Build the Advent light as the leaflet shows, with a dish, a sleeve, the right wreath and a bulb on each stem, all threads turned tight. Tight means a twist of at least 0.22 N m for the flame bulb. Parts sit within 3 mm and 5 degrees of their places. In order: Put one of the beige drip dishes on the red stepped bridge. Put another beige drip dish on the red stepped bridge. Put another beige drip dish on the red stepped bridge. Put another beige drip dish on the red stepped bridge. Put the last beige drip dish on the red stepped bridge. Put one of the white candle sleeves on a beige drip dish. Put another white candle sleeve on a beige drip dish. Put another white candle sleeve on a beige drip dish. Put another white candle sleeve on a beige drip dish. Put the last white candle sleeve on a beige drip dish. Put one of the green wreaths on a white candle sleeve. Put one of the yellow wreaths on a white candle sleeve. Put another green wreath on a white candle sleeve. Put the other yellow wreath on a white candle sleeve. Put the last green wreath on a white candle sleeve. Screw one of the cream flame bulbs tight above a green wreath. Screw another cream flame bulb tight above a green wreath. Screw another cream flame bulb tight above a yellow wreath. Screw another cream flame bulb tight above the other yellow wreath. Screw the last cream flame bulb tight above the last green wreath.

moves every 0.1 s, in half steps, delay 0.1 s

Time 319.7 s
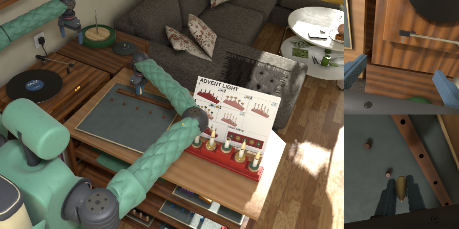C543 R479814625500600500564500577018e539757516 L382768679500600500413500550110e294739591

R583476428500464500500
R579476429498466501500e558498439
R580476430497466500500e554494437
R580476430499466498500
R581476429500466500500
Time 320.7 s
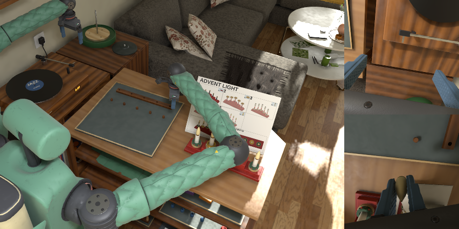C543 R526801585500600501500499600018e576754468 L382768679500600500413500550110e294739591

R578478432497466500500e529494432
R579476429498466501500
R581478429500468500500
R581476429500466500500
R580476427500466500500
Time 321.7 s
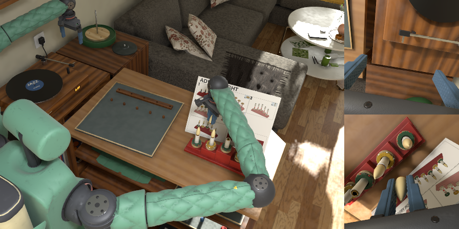C543 R567790550500600500442500581018e588753428 L382768679500600500413500550110e294739591

R575484434500468500500
R569492440500472500500
R550502454499478498500e501502467
R532508470499486498500e501504486
R515504487e500502500
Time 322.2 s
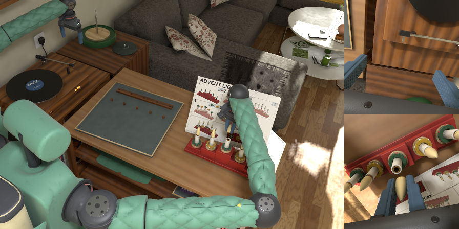C543 R585789535500600500423500563018e590755410 L382768679500600500413500550110e294739591

R503500495500498500500e501504510
Re500504516
hold
hold
hold
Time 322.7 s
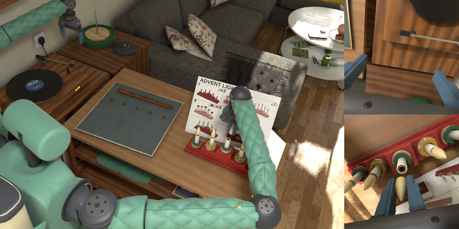C543 R586789533500600500422500562018e590755408 L382768679500600500413500550110e294739591

hold
R497498500
hold
R497498500
hold
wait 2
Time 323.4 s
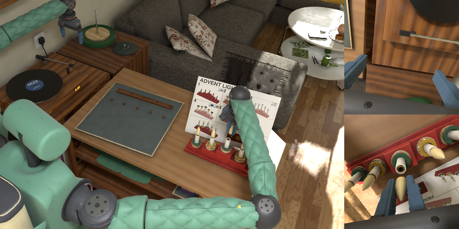C543 R586790534500600500422500562018e590755409 L382768679500600500413500550110e294739591

R496502493
R494508490
R492512491
R493516492
R496516495
R500512497
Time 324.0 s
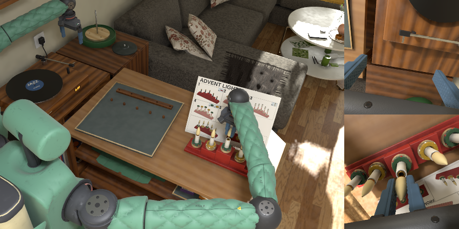C543 R584793532500600500422500562018e590756407 L382768679500600500413500550110e294739591

R500508497
R499506498
R499502498
R499500498500508500500
R499500498500544500500
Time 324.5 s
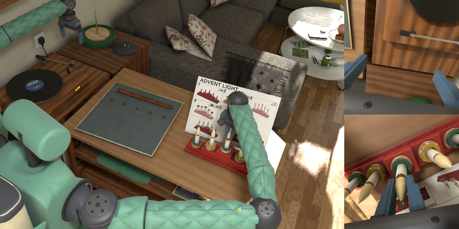C543 R584796532500600500422500562018e590757407 L382768679500600500413500550110e294739591

R499500498500582500500
R499498498500600500500e501498513
R499496498500606500500
R499496498500604500500
R499496498500602500500e499494514
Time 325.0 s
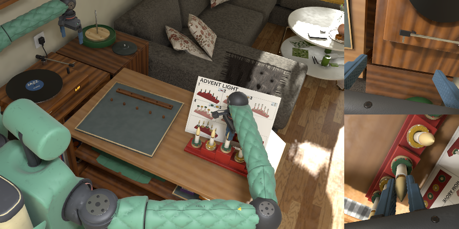C543 R584796532500600500483500599018e590757407 L382768679500600500413500550110e294739591

R497496500500604500500
R497496500500602500500
R498496501500606500500
R498496501500604500500
R500496500502604499500e501498513
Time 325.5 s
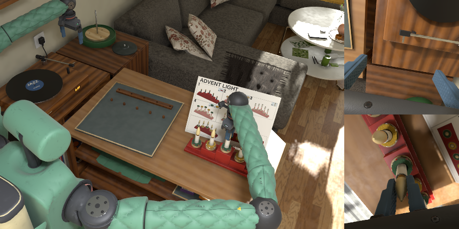C543 R584796532500600499573501569018e590757407 L382768679500600500413500550110e294740591

R500496500502604499500
R500496500502606499500
R500496500502604499500e499494511
R500496500502604499500
R500496500502604499500
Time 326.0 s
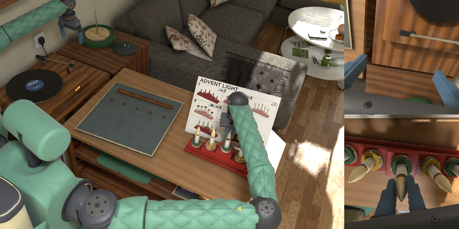C543 R584796532500600500597500477018e590755406 L382768679500600500413500550110e294739591

R502496499500606500500
R502496499500604500500e501496513
R502496499500604497500
R500496497500604497500
R500496497502606499500
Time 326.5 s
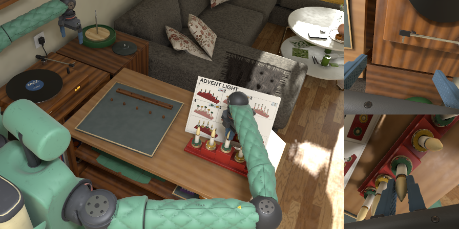C543 R584797533500600500535500406018e590755406 L382768679500600500413500550110e294739591

R502496499500604500500e501498513
R502496499500606500500
R500496497500606500500e499492511
R502496496500604500500
R502496499500596500500
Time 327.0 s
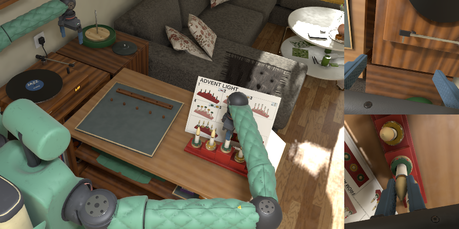C543 R584797532500600500440500420018e590754406 L382768679500600500413500550110e294739591

R500494497500562500500
hold
R500494497500504500500
hold
hold
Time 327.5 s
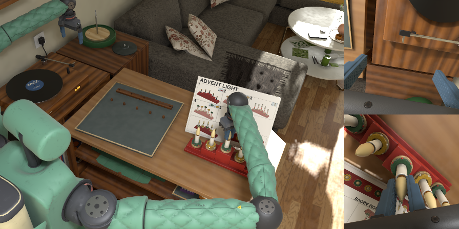C543 R584797532500600500410500456018e590754406 L382768679500600500413500550110e294739591

R499496498
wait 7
R499498498500500500510
R499498498500500500508
hold
hold
hold
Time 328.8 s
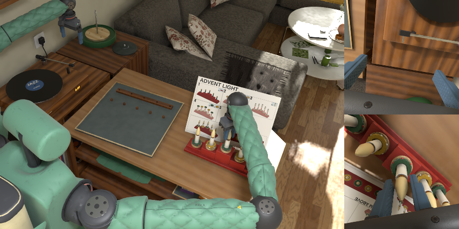C543 R584797532500600500410500456026e590754406 L382768679500600500413500550110e294739591

R500496497500474500500
R500494497500432500500
R500494497500404500500
R500496497500396500500e501502513
R500498497500396500500
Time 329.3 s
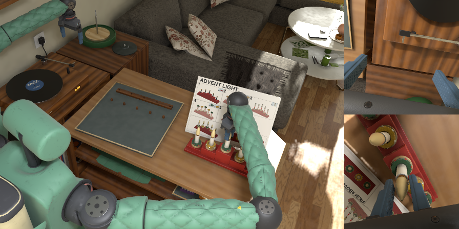C543 R584796532500600500437500422026e590755406 L382768679500600500413500550110e294739591

R499496498500394500500
R499496498500394500500e500502516
R499498498500394500500
R499498498500396500500
R499498498500396500500
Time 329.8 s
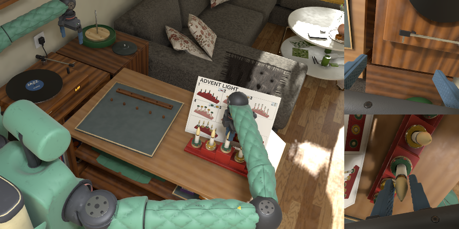C543 R585796532500600500532500405026e590755406 L382768679500600500413500550110e294740591

R499498498500394500500e501500513
R499496498501394502500
R499494498501394502500
R500498497500396500500
R499498498500394500500e500502516
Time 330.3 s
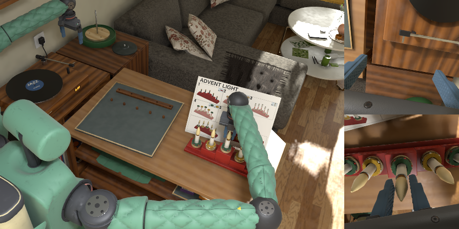C543 R584796532500600500597500475026e590756406 L382768679500600500413500550110e294739591

R499498498500396500500
R499496498500394500500
R499498498500396500500e501502513
R499498498500392500500
R500496497500394500500
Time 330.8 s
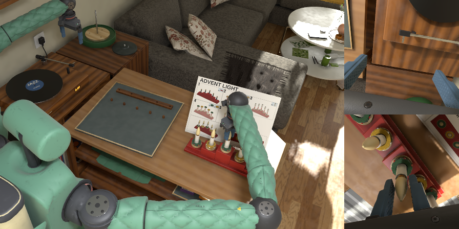C543 R584797532500600500573500568026e590757407 L382768679500600500413500550110e294739591

R499498498500394500500
R499496498501396502500e501504513
R499496498500394500500
R500496497500394500500
R499498498500396500500e500500516
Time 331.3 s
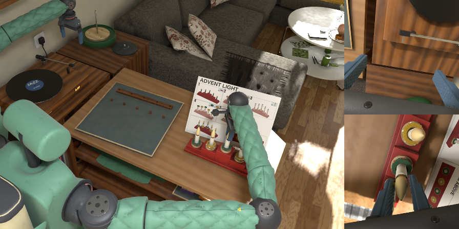C543 R584796532500600500472500596026e590758407 L382768679500600500413500550110e294739591

R499498498500394500500
R499496498500394500500
R499498498500394500500
R500498500500418500500e501502513
R500498497500460500500
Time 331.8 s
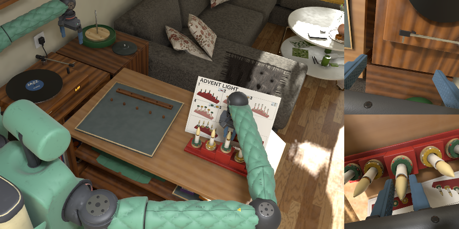C543 R584796533500600500405500530026e590758407 L382768679500600500413500550110e294739591

R500496497500490500500
hold
R499496498500500500483
hold
hold
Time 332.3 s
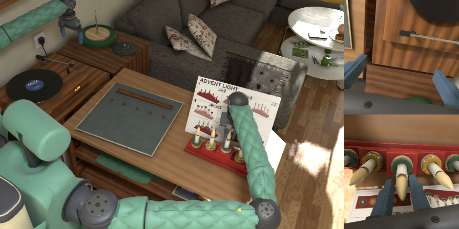C543 R584796532500600500402500520019e590758407 L382768679500600500413500550110e294739591

hold
R499498498500524500500
R499498498500568500500
R499498498500596500500
R499498498500602500500e501498513
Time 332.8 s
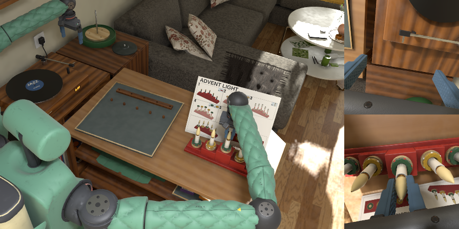C543 R585796532500600500415500552018e590759407 L382768679500600500413500550110e294739591

R499498498502604499500
R499498498502606499500
R499498498500606500500e499496514
R499498498500604500500
R499498498500604500500
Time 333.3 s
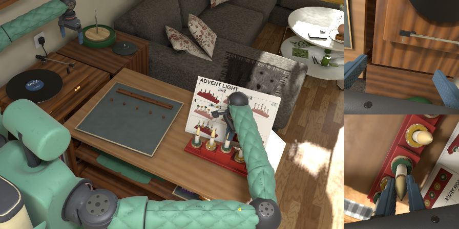C543 R585796532500600500487500599018e590757407 L382768679500600500413500550110e294739591

R499498498500608500500
R499498498502604499500e501498513
R500498500500604500500
R500498500500604500500
R499498498500606500500e500498516
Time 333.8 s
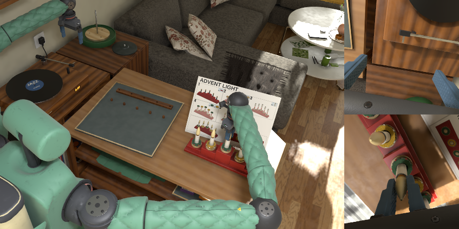C543 R585797532499600500582501557018e590757407 L382768679500600500413500550110e294739591

R499498498500606500500
R500498500500606500500
R500498500500604500500e499494514
R500498500500606500500
R499498498500606500500
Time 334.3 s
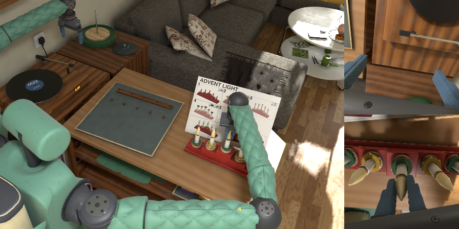C543 R584797532499600500596501471018e590756406 L382768679500600500413500550110e294739591

R499498498500606500500
R499498498500604500500
R500498500500606500500e500496516
R500498500500604500500
R500498500500604500500
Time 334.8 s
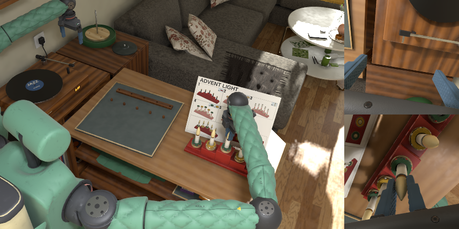C543 R584797532500600500518500402018e590755406 L382768679500600500413500550110e294739591

R499498498500606500500e501498513
R500498497500604500500
R502498499500606500500
R500498500500604500500e499494514
R500498500500580500500
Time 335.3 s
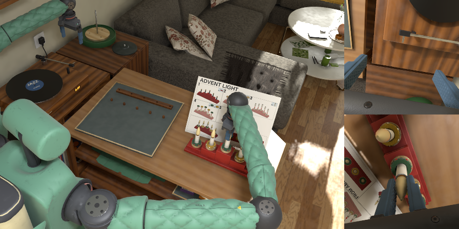C543 R584797532500600500426500432018e590754406 L382768679500600500413500550110e294739591

R500498500500538500500
hold
hold
R500498497502500499510
R500498497500500500508
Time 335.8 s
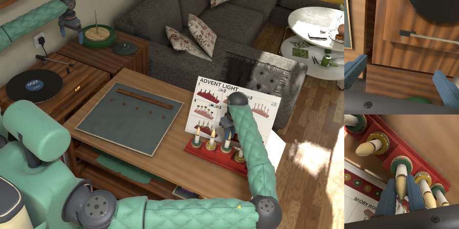C543 R584797532500600500411500455018e589754406 L382768679500600500413500550110e294740591

hold
hold
R499496498502492499500
R499496498502454499500
R499496498500416500500
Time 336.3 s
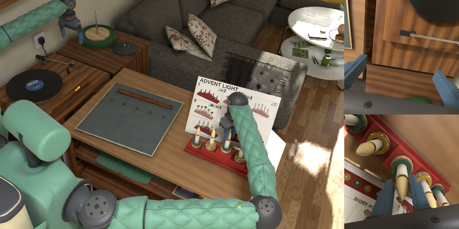C543 R585797533500600500414500449026e590754406 L382768679500600500413500550110e294740591

R499498498500398500500
R499498498500394500500e501500513
R500498497500396500500
R499496498500396500500
R499496498500396500500
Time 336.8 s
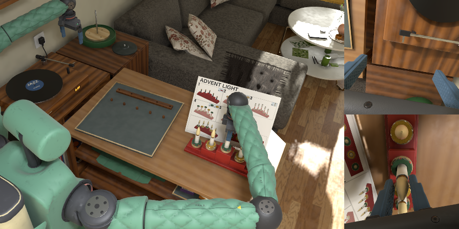C543 R585797533500600500483500401026e590755406 L382768679500600500413500550110e294739591

R499496498500394500500e501500513
R500498497500396500500
R499496498500394500500
R497500497500396500500
R499498498500394500500
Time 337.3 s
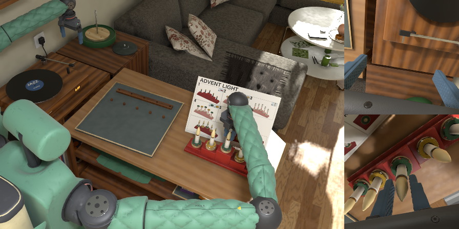C543 R585797533500600500573500432026e590756406 L382768679500600500413500550110e294739591

R500496497500394500500e501502513
R499498498500396500500
R499496498500396500500
R499498498500394500500e500502516
R500496497500394500500
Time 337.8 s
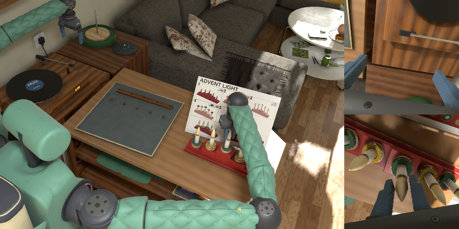C543 R584797533500600500593500536026e590757406 L382768679500600500413500550110e294739591

R500496497500396500500
R499498498500396500500
R499498498500394500500e500500516
R499498498500398500500
R499496498500396500500
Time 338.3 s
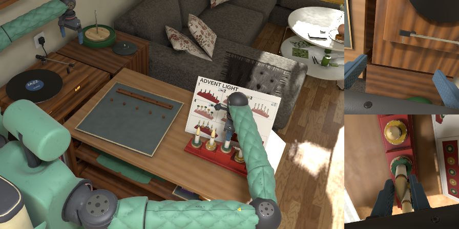C543 R585797533500600500531500595026e590757406 L382768679500600500413500550110e294739591

R499496498500394500500
R500498497500392500500e500502516
R500498497500396500500
R499496498500396500500
R499498498500394500500e500502516
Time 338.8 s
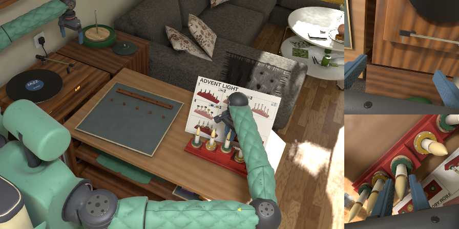C543 R585797532500600500430500571026e590758407 L382768679500600500413500550110e294739591

R499498498500402500500
R499496498500442500500
R499498498500480500500
hold
R500496497500500500483
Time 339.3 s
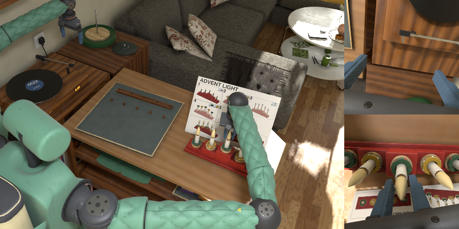C543 R584797533500600500402500521026e590758407 L382768679500600500413500550110e294739591

hold
hold
R499498498
R499498498500508500500
R499498498500544500500
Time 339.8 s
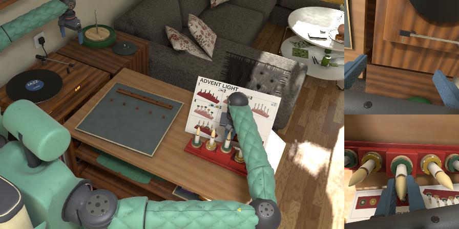C543 R585797532500600500402500521018e590758407 L382768679500600500413500550110e294739591

R499498498500584500500
R499498498500602500500e501498513
R499498498500604500500
R499498498500606500500
R499498498500606500500e499496511
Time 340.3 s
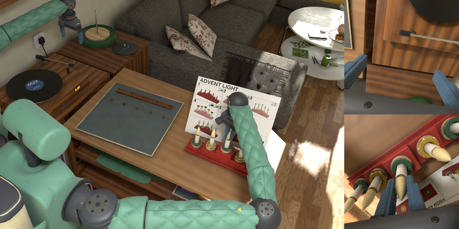C543 R585797532500600500450500586018e590758407 L382768679500600500413500550110e294739591

R499498498500606500500
R499498498500604500500
R499498498500604500500
R499498498502606499500e501498513
R497498500502608499500
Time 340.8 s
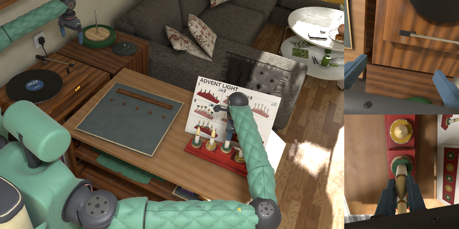C543 R585797532500600500536501593018e590758407 L382768679500600500413500550110e294740591

R497498500500604500500
R498498501500606500500e500498516
R498498501500606500500
R499498498502604499500
R499498498502606499500e499496511
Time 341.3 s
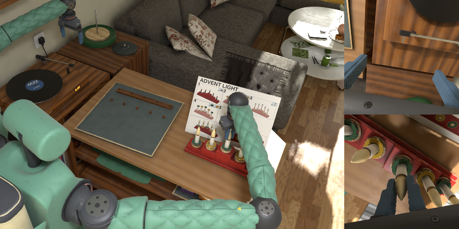C543 R585797532500600500600500510018e590757406 L382768679500600500413500550110e294739591

R500498500500606500500
R500498500500606500500
R500498500500606500500
R499498498502606499500e501496513
R500498500502608499500
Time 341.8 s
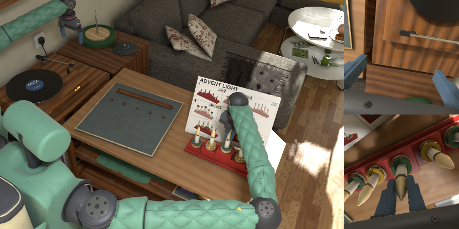C543 R584797532499600500570500429018e590756406 L382768679500600500413500550110e294740591

R500498500500604500500
R500498500500606500500
R500498500500606500500e500498516
R500498500500604500500
R499498498500606500500e499492511
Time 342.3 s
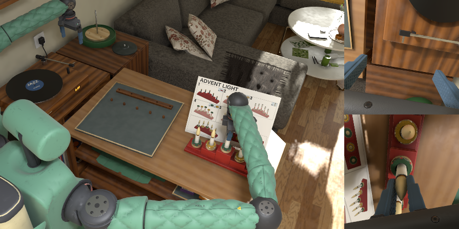C543 R584797532500600500467500406018e590755406 L382768679500600500413500550110e294739591

R500498497500604500500
R502498499500598500500
R500498500500560500500
R499498498500522500500
hold
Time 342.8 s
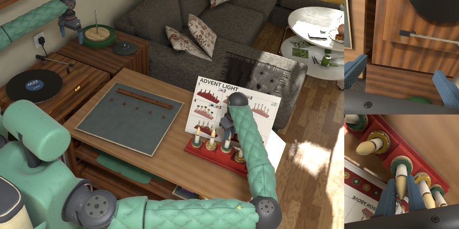C543 R584797532500600500411500454018e590754406 L382768679500600500413500550110e294739591

hold
R499498498500498500510
R499498498500498500508
hold
hold
